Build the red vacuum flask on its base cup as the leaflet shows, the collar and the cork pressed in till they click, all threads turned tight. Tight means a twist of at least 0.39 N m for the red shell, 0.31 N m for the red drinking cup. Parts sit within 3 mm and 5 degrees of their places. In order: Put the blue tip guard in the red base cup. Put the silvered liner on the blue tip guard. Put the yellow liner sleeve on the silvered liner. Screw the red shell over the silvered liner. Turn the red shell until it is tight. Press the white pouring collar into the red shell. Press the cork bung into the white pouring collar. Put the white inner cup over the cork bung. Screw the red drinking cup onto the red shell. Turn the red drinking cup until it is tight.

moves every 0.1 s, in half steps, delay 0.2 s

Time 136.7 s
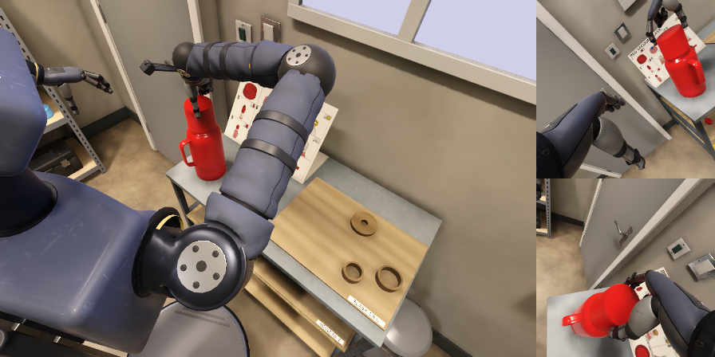C551 R455629426499600500505500600083t515499624i524596625m507597625r490543556l478541551e519560357 L371632433519597517428526435096t515512623i521394624m504394625r487393622l472396602e314632349

R500512500498598499500
R500512500498598499500
R500512500498598499500
R500512500498596499500
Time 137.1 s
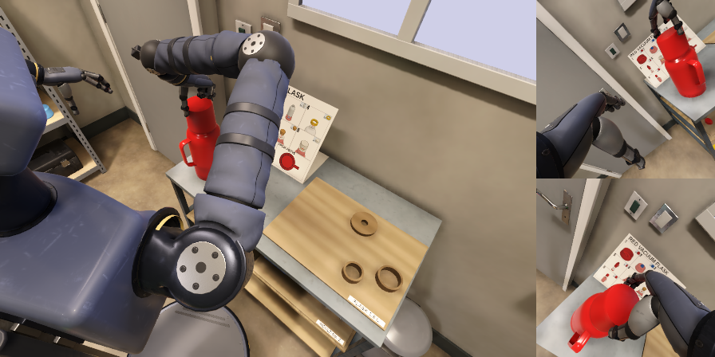C551 R455629427499600501569500572083t516499624i524596625m507597625r490543556l478541551e501560362 L371632433519597517428526435096t515512623i521394624m504394625r487393622l472396602e314632349

R498512499498572499500
R500512497498534499500
R501512498500510500500
hold
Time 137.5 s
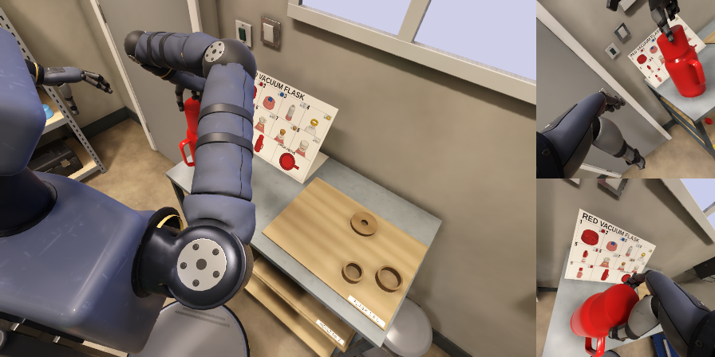C551 R454629427500600500595500531083t516499624i524597625m507597625r490543556l478541551e490565365 L371633433519597517428526435096t515512623i521394624m504394625r487393622l472396602e314632349

Rt501526500e496498499
R500508500t500513501i499493501m499494500
R500502500t499500500i500501500m500501500
R500500500t500498500i500502500m500502500e505510504
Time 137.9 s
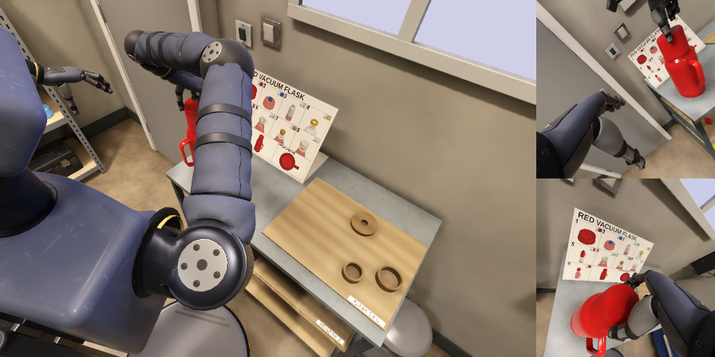C551 R455629427500600501596500530083t516498624i524596625m507597625r490543556l478541551e488565365 L371632433519597517428526435096t515512623i521394624m504394625r487393622l472396602e314632349

Rt500497500i500503500m500503500e508516506
R500498500500500500500t500497500i500503500m500503500
R502494501t500494499i500505499m500506500r500499502l500499502e508510503
R502496501500472500500i500503500m500503500r500498504l500499503e539518504
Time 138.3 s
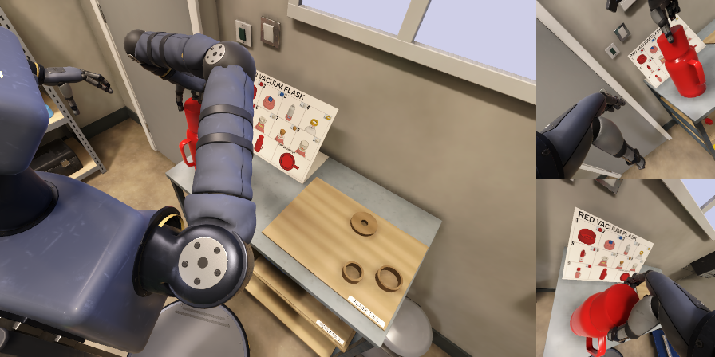C551 R454629427500600500596500530090t516495624i524600625m507600625r490543556l478541551e489566366 L371633433519597517428526435096t515512623i521394624m504394625r487393622l472396602e314632349

R502500501499428502500t499497500r501497504l501498506e578514499
R503498500500400500500r500499505l501500504
R504498498500390500500r500500504l500500502
R501498498500390500500r500500504l500500502e602500471
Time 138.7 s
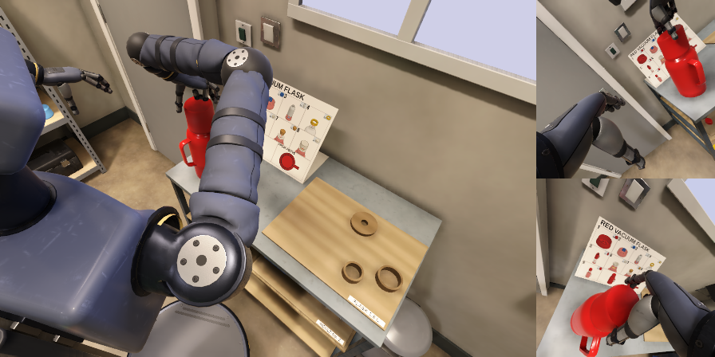C551 R454629427500600499580500560096t515490623i524604625m507604625r490540560l478539555e497569366 L371633433519597517428526435096t515512623i521394624m504394625r487393622l472396602e314632349

R498500499500390503500r500500502
R498500499500392503500r500500502e591522468
R500502500500396500500l500500501
R500500500500402500500
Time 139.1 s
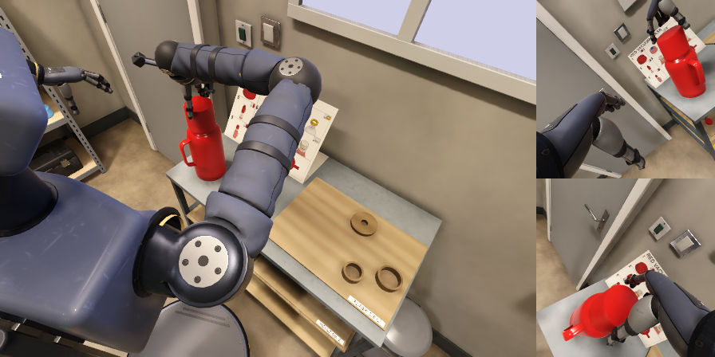C551 R455628427500600500501500600096t515490624i524604625m507604625r490540565l478540558e523571360 L371633433519597517428526435096t515512623i521394624m504394625r487393622l472396602e314632349

R500500500500410503500l501500501
R500500500500414503500
R500500500499416502500
R500500503499416502500
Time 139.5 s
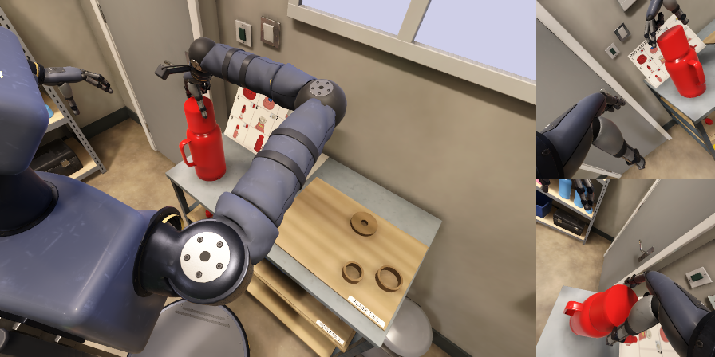C551 R455628427501600500444500583096t515490624i524604625m507604625r490540566l479540559e531577357 L371632433519597517428526435096t515512623i521394624m504394625r487393622l472396602e314632349

R500500503499414502500
R500502500500408500500
R498502499500402500500
R498500499500398500500
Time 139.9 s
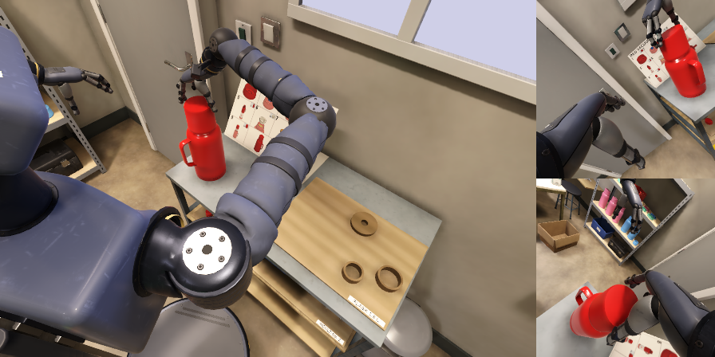C551 R455628427500600500406500534096t515490624i524604625m507604625r490540566l479540559e529589360 L371633433519597517428526435096t515512623i521394624m504394625r487393622l472396602e314632349

R498500499500402500500
R498500499500432500500
hold
hold
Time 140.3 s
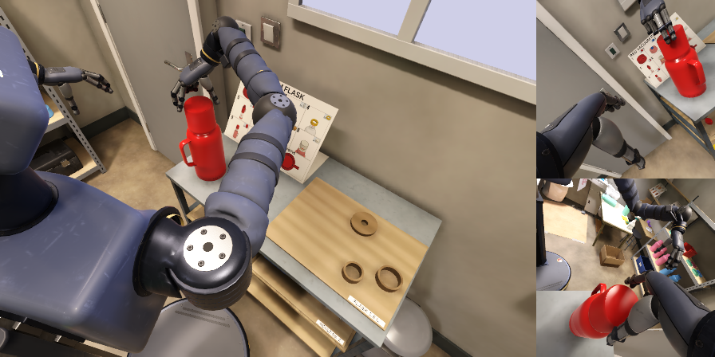C551 R454628427499600500407499465096t515490624i524604625m507604625r490540566l479540559e510593368 L371633433519597517428526435096t515512623i521394624m504394625r487393622l472396602e314632349

R504498498501500498500
Rt500504500i500498500m500497500
Rt500507500i500496500m500495500
R499500502t500506500i500495500m500495500
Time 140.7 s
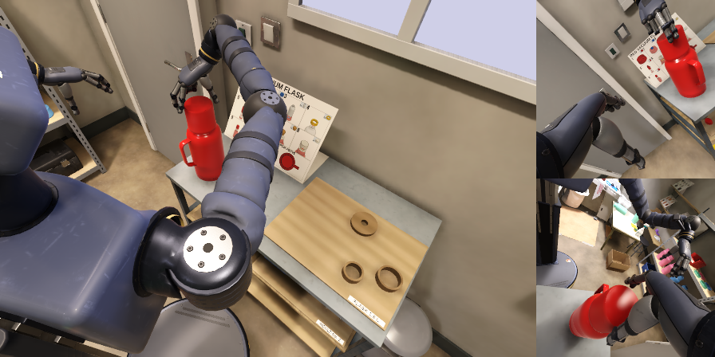C551 R455628426499600500409500459096t515490624i524603625m507603625r490540566l479540559e505592369 L371632433519597517428526435096t515512623i521394624m504394625r487393622l472396602e314632349

Rt500501500i500495500m500495500
Ri500495500m500495500
Ri500495500m500495500
R500504500t500506501i500499500m500499500
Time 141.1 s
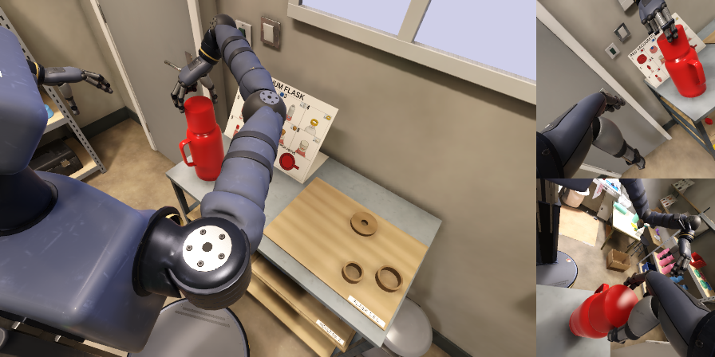C551 R455628427500600500409500459087t516495624i524597625m506597625r490540566l479540559e505592369 L371633433519597517428526435096t515512623i521394624m504394625r487393622l472396602e314632349

R500508500t500518502i499495501m500495500r500500498l500500499
R503512500t500528501i499490501m500490500r500500497l500500497
R501514498t501531500i499486501m500487499r500500497
R500514500r500500497l501500498
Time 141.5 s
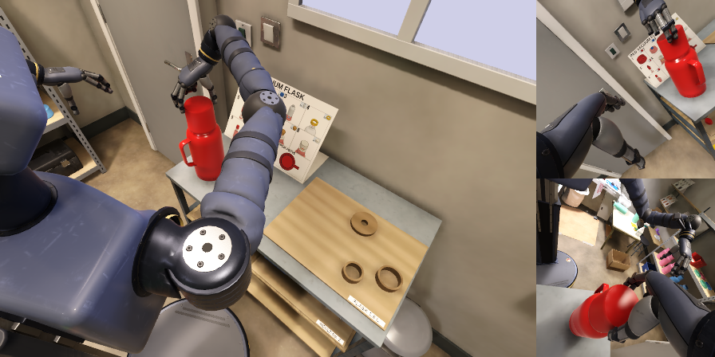C551 R455629427500600500409500459084t515497624i524596625m506596625r490540564l479540558e505592369 L371632433519597517428526435096t515512623i521394624m504394625r487393622l472396602e314632349

Ri499485501m500486500r500500497l501501498
R500512500498502499500r500500497l501501498
R500512500498532499500r500500497l500500498
R502514501498570499500r500501497l500500498
